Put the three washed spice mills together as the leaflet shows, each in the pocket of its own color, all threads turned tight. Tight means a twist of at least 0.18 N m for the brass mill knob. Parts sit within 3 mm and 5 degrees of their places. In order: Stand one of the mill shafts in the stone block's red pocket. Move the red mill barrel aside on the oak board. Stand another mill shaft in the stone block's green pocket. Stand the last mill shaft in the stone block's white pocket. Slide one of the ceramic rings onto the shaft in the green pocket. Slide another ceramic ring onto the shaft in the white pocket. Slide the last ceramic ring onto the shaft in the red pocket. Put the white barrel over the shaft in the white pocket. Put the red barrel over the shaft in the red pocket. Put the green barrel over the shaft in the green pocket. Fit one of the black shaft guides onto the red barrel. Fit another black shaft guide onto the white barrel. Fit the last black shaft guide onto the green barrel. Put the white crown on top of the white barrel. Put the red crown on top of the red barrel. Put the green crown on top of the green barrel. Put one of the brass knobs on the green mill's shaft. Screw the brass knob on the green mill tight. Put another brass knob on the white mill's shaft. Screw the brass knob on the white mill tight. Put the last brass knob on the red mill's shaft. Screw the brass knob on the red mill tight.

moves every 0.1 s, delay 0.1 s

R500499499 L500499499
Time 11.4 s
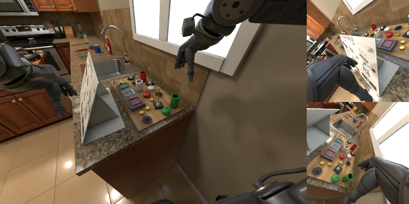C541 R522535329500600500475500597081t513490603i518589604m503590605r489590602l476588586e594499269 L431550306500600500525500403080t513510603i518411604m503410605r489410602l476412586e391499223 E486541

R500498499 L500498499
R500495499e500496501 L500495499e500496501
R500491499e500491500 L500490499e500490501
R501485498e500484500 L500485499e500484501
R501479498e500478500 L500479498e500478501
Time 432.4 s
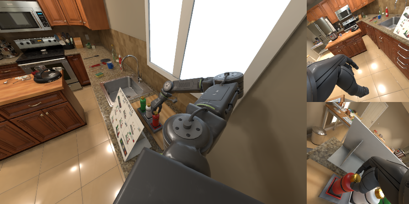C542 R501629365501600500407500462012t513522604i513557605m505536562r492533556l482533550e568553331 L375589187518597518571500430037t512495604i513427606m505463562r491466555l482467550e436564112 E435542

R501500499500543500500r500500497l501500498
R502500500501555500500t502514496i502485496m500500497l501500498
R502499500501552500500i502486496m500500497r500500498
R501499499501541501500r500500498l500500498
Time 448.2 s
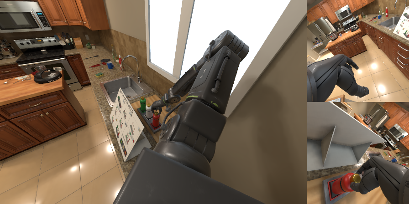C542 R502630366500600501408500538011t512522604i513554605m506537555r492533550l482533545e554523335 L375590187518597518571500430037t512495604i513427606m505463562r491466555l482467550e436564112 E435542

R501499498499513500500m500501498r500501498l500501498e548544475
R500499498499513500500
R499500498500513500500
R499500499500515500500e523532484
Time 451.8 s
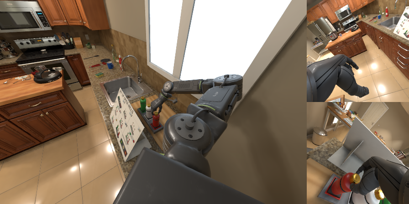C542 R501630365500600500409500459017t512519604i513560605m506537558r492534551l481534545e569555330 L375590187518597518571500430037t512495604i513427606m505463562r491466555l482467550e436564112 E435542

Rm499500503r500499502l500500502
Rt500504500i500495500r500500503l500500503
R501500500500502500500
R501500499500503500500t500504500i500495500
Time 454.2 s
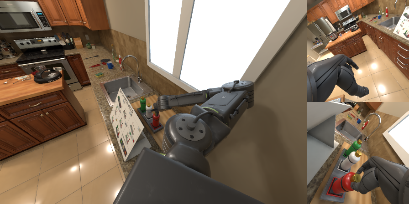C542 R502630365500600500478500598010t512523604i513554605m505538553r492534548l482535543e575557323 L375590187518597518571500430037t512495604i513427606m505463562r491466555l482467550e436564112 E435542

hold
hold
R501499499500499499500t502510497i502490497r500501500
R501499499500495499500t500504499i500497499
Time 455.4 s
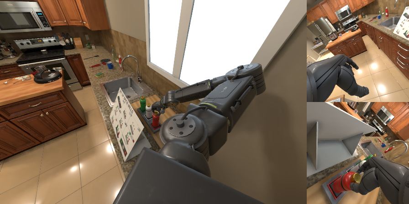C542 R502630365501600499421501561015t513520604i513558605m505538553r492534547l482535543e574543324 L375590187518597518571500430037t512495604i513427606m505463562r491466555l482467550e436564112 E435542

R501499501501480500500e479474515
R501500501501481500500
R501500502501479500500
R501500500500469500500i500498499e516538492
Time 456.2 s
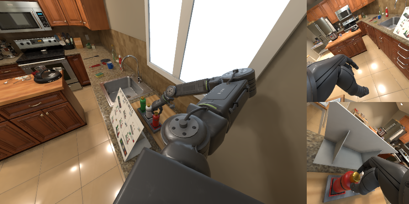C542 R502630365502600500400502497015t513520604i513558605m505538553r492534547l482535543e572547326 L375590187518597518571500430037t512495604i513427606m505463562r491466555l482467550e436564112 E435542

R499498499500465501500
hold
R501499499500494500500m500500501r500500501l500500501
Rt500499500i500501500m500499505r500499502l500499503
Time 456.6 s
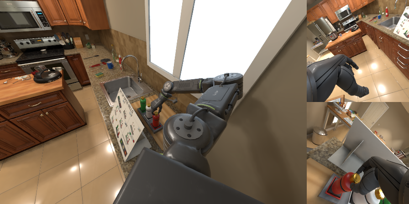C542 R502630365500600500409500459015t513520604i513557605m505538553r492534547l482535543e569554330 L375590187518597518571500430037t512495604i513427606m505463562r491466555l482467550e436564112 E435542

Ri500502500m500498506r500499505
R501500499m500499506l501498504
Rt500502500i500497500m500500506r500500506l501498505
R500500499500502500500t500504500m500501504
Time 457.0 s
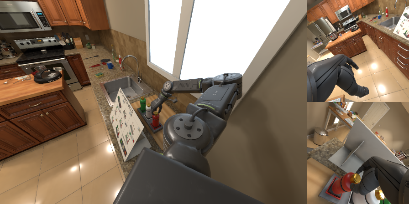C542 R501630365500600500409500458016t512519604i513559605m505536559r492533552l482534547e568554331 L375590187518597518571500430037t512495604i513427606m505463562r491466555l482467550e436564112 E435542

R501500499500503500500i500496500
R501500499500504500500i500496500l500500501
R501500499500508500500t500501500i500498500
R501500499500520500500t501507499i501492498m500500498r500501498l500500499
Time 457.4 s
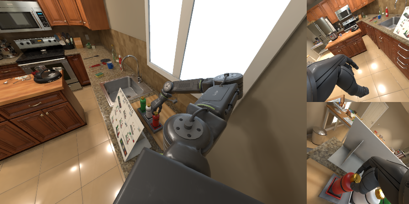C542 R501630365500600500408500461012t512522604i513556605m505537562r492533556l482533550e568553330 L375590187518597518571500430037t512495604i513427606m505463562r491466555l482467550e436564112 E435542

R501500500500534500500t502513497i502487496m500500497r500500497l500500498
R501500500500548499500t502514496i502486495l501500498
R502499500501555500500t502515496i502485496m500500497r500500498l501500498
R502499499501549500500r500500498l501500498
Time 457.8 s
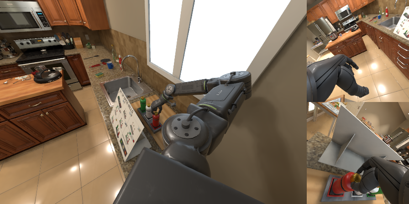C542 R502630365502600500400502497010t512523604i513555605m505537560r492534553l483533548e572550327 L375590187518597518571500430037t512495604i513427606m505463562r491466555l482467550e436564112 E435542

R501499499501538501500m500500497r500500498l500500498e487456505
R500499499500527501500t503514496i502485495r500500498l500500498e479460511
R499500498499522501500e492482504
R499500498499520501500m500500498r500500498l500500498
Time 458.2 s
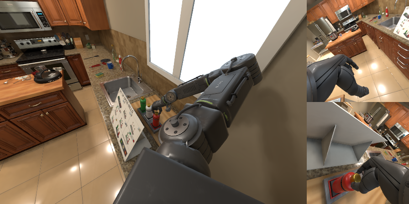C542 R502630366502600500408501539010t511523604i513555605m505537557r492534551l483533546e569537327 L375590187518597518571500430037t512495604i513427606m505463562r491466555l482467550e436564112 E435542

R500499498500521501500e520526485
R502500499501532500500e527540479
R502500500501546500500t504515496m500500498r500501498l500501499
R500500501501559500500
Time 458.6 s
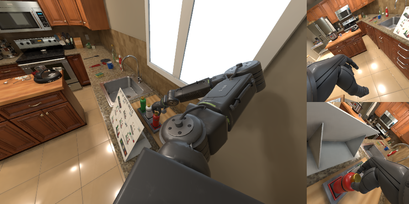C542 R502630365501600499422502562010t511523604i513554605m505537555r492533549l482533544e573541324 L375590187518597518571500430037t512495604i513427606m505463562r491466555l482467550e436564112 E435542

R500500502501565500500
R500499502502553501500t505515496i501486496m500501499r499501499l500501499
R500499502502534500500
hold
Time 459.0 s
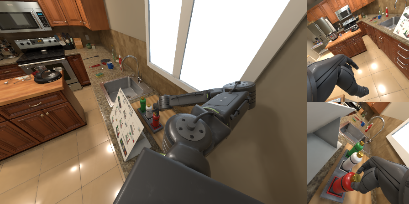C542 R501630365500600500473500596010t512523604i513555605m505537553r492535547l482534543e576557322 L375590187518597518571500430037t512495604i513427606m505463562r491466555l482467550e436564112 E435542

hold
hold
hold
hold
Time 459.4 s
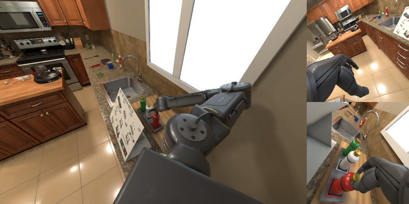C542 R501630365500600501481500598010t514523604i512555605m505538553r491535547l482534543e574559324 L375590187518597518571500430037t512495604i513427606m505463562r491466555l482467550e436564112 E435542

R501499499499499501500t501510497i501490497r500501500
R502500499498497503500t500502500i500498500r500501500
R503501500496491510500t500499500i500501500r500499500
R504502500494485518500t500498500i500501500r500499500
R504503500491479526500t500498500i500501500
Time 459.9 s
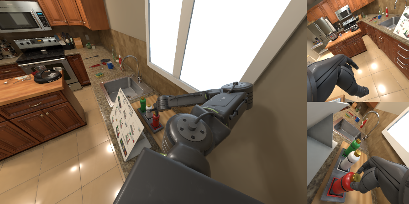C542 R502631365497600499478501598012t513523605i512556606m505538553r491535547l482534543e576558322 L375590187518597518571500430037t512495604i513427606m505463562r491466555l482467550e436564112 E435542

R505503500488475530500t500497500i500502500
R505502502489477528500t500495500i500505500m500499502r500500501l500500501
R504502506491483522500i501504500m500499506r500500503l500499504
R500503507493488517500i501502500m500499507r500499503
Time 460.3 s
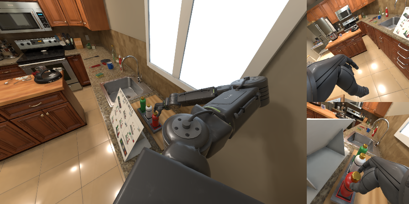C542 R501631365472594483454502589018t513519604i512562606m505537553r492535547l482534543e577548320 L375590187518597518571500430037t512495604i513427606m505463562r491466555l482467550e435564113 E435542

R497503504492490514500m500500506r500499505
R498503500491489513500t499500500i500499500m500500504l501499503
R500502498491489513500r500500503
R501502498487484517500r500501503l501499502
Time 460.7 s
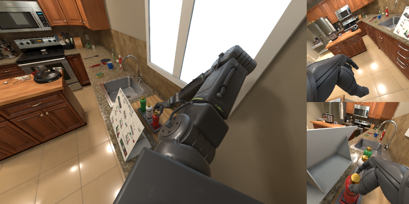C542 R502631366459586471442500582021t513517604i513563606m505536561r492533552l482533547e562532332 L375590187518597518571500430037t512495604i513427606m505463562r491466555l482467550e437564112 E435542

R500503499481478522500m500500501r500500502
R500504499476474523500l500500501
R500505498475474521500
R501503498480481514500
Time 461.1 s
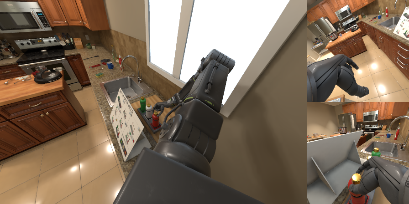C542 R500632366451570448427499568020t512517604i513562606m505536562r492534555l482532549e552539341 L375590187518597518571500430037t512495604i513427606m505463562r491466555l482467550e436564112 E435542

hold
R501499497495495503500
hold
hold
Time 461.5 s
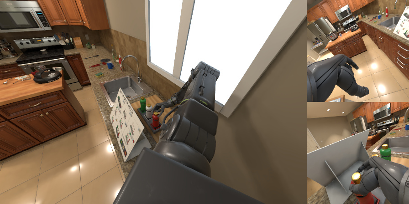C542 R501632364454553429416501555020t512517604i513562606m505536562r492534555l482532550e549549344 L375590187518597518571500430037t512495604i513427606m505463562r491466555l482467550e436564111 E435542

hold
Rt500504500i500495500
Rt500505500i500494500
Rt500505500i500494500
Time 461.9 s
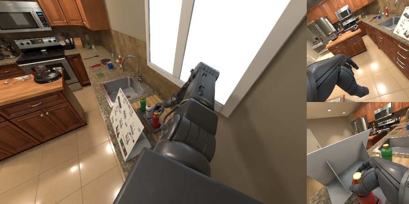C542 R501632364454553428416501554019t512518604i513561606m505536562r492534555l482532550e548550345 L375590187518597518571500430037t512495604i513427606m505463562r491466555l482467550e436564112 E435542

Rt500504500i500494500
Ri500496499
Rt501513496i502486495m500500498r500500499l500501499
Rt502519494i503481493m500500497r500500497l501500498
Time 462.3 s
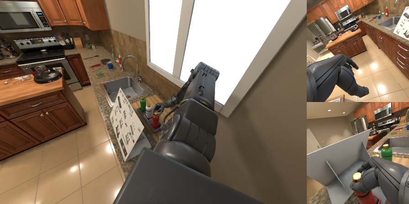C542 R501632364454553428416501554011t513522605i513555606m505536562r492534555l482532550e548550345 L375590187518597518571500430037t512495604i513427606m505463562r491466555l482467550e436564112 E435542

Rt501519494i503482494l501500498
R501500499500502500500t501521492i503480492m500500497l501500498
R501500498501508500500t501524490i503478489r500500498l501500498
R500500498501513500500m500500497r500500498l500500498
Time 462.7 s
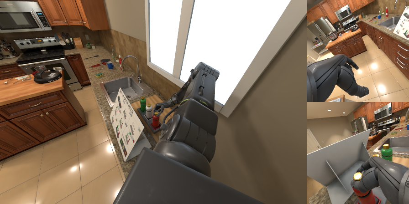C542 R501632364454553429416501554003t514527604i515549604m505537559r492533553l483533547e548550344 L375590187518597518571500430037t512495604i513427606m505463562r491466555l482467550e436564112 E435542

R500500498501518501500t502526488i503477487r500500498l500500498
R500500498500521501500t502529486i503474485m500500498r500500498l500500498
R502500499500523500500t501523490i502480490m500500498r500500498
R502500499500524500500t501522491i503482491m500500498r500501498l500501499
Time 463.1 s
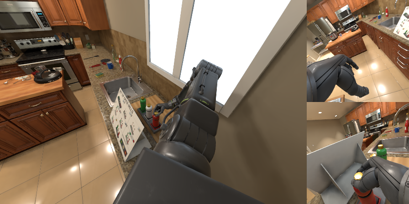C542 R500632364442553438426500568001t514529603i514547603m505538555r492533550l482533545e550546344 L375590187518597518571500430037t512495604i513427606m505463562r491466555l482467550e436564112 E435542

R503499499500524500500l500501499
R502499499500524500500e511490492
R502500499500524499500
R502500499500524499500m500499499r500501499l500501499
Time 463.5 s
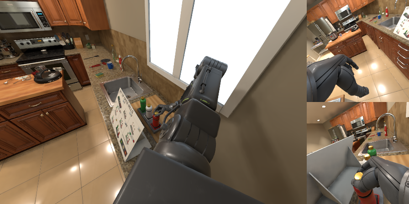C542 R500632364428552455447500585001t515529603i514546603m505539554r492534548l482534544e552542342 L375590187518597518571500430037t512495604i513427606m505463562r491466555l482467550e436564112 E435542

R502500498500523499500
R502500498500523500500
R502500498500523500500
R502500498500524500500t502525488i504480489r499501499
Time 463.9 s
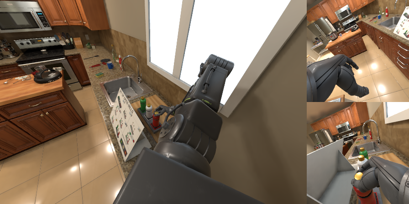C542 R499632365419553475470500595001t515529603i514545603m505539553r492535548l482535543e555540340 L375590187518597518571500430037t512495604i513427606m505463562r491466555l482467550e436564112 E435542

R502500498500524500500i503482490
R502500498500524500500t501523489i503485492
R502500499500524500500t501526487i503482490
R502500499500524499500t502529484i504479487
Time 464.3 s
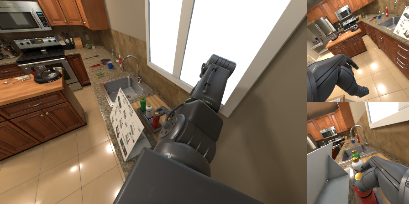C542 R499632365415552497496500600000t515529603i515544602m505540552r491536547l482535543e556540339 L375590187518597518571500430037t512495604i513427606m505463562r491466555l482467550e436564112 E435542

R502500498499524499500t502531483i504478486
R502500498499523499500i504478486
R502500498499521500500t502530484
R502500498500517499500
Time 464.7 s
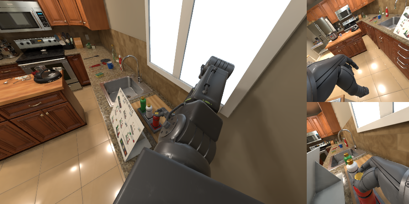C542 R500632366417553518521500598000t515529603i515543602m505540552r491536547l482535543e556542340 L375590187518597518571500430037t512495604i513427606m505463562r491466555l482467550e436564112 E435542

hold
hold
R501500499500502500500
R502500499
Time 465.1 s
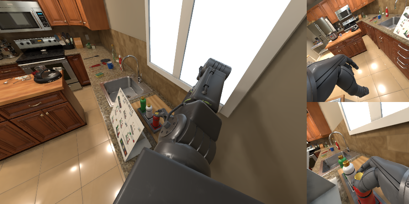C542 R500632366421553530535500594000t515529603i515543602m505540552r491536547l482535543e555544341 L375590187518597518571500430037t512495604i513427606m505463562r491466555l482467550e436564112 E435542

hold
Rt501527486i503482489m500499500
Rt500512496i501492497
R503500500499500501500t500499500i500500501m500500501
Rt500499500i500501500
R504499499t500499500i500501500
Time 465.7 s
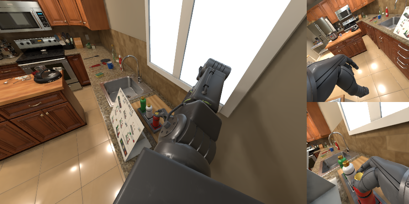C542 R500632366421553530536500593002t515528603i515544603m505540552r491536547l482535543e555544341 L375590187518597518571500430037t512495604i513427606m505463562r491466555l482467550e436564112 E435542

R504498499t500499500i500502500
R505498499t499496500i499506501m500500501r500499501l500500501
R504498499t498490501i498515502m500499503r500498503l501498502
Rt497489501i497518502m500498506r500499505l500498504
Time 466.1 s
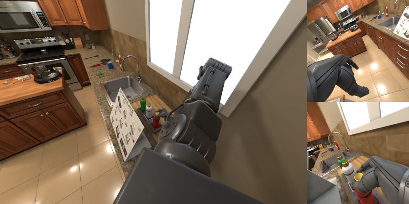C542 R501632366421553530536501593006t515525603i515547603m505540553r491536547l482535543e555544340 L375590187518597518571500430037t512495604i513427606m505463562r491466555l482467550e436564112 E435542

Rt498493501i497516501m500497507l500499503
Rt499498500i499507500m500498506r500500502
Ri500499500r500500502l501500501
Rm500500502l501500501
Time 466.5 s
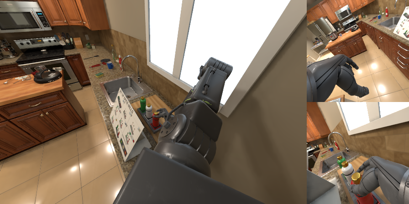C542 R501631365421553530536501593023t513515604i512566605m505537560r491534552l481533547e555543340 L375590187518597518571500430037t512495604i513427606m505463562r491466555l482467550e436564112 E435542

R501496500r500500502
R501488500r500500502l500500501
R501475501l500500501
R503460505r500500502l500500501
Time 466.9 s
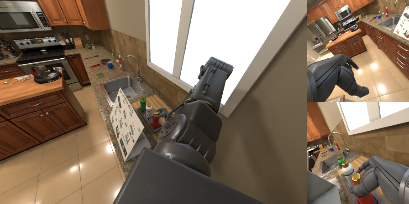C542 R501630365421553530536501593021t513516604i513563605m505537562r491534554l482533548e556542340 L375590187518597518571500430037t512495604i513427606m505463562r491466555l482467550e436564112 E435542

R505448511l500500501
R507442517l500500501e521449464
R508443520501500500500e518452463
R507453518l501500501
